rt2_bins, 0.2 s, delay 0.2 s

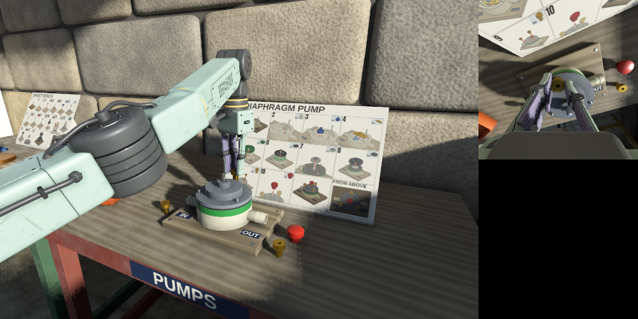R 884 -109 128, 0 0 -100, -32 -95 0, 23. Base. Camera 322 -442 372, 82 47 -33, 49 -87 -1

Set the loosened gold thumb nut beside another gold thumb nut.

0 128 128 128 128 128 128 220 128 128 128
